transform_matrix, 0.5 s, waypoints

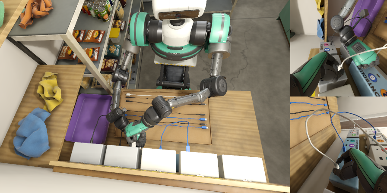R 638 -111 209, 68 9 -73, -15 99 -2, 4, tips 18 33 124, 19 59 126, 7 45 63, -10 43 56, -22 42 51. L 644 -100 369, 68 3 -73, -8 100 -3, 0, tips 22 -41 123, 15 -66 127, 7 -45 63, -10 -43 56, -22 -42 51. Base. Camera 699 50 1034, -38 -21 -90, -20 97 -14
right matrix: -0.718 -0.151 0.679 0.638 -0.123 0.988 0.090 -0.111 -0.685 -0.019 -0.729 0.209; gripper: 0.004; thumb: 0.018 0.033 0.124; index: 0.019 0.059 0.126; middle: 0.007 0.045 0.063; ring: -0.010 0.043 0.056; little: -0.022 0.042 0.051
left matrix: -0.725 -0.077 0.685 0.644 -0.074 0.997 0.034 -0.100 -0.685 -0.026 -0.728 0.369; gripper: 0.000; thumb: 0.022 -0.041 0.123; index: 0.015 -0.066 0.127; middle: 0.007 -0.045 0.063; ring: -0.010 -0.043 0.056; little: -0.022 -0.042 0.051
base: 0.000 0.000 0.000

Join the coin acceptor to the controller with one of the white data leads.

right matrix: -0.717 -0.149 0.681 0.643 -0.122 0.989 0.088 -0.110 -0.686 -0.020 -0.727 0.208; gripper: 0.000; thumb: 0.019 0.053 0.117; index: 0.019 0.039 0.118
left matrix: -0.724 -0.091 0.683 0.651 -0.083 0.996 0.045 -0.094 -0.684 -0.024 -0.729 0.367; thumb: 0.026 -0.070 0.107; index: 0.023 -0.027 0.108
